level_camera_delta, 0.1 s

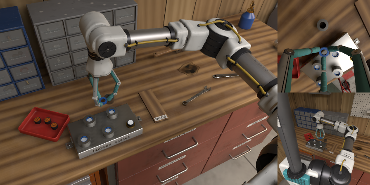R -106 637 573, -1 100 1, 73 1 -69, 25, tips 0 -18 199, 17 10 199, -16 9 199. Camera 725, 3 72 69, 100 -4 0

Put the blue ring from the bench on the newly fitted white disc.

R554500462499498499486t500507498i490494497m510494497
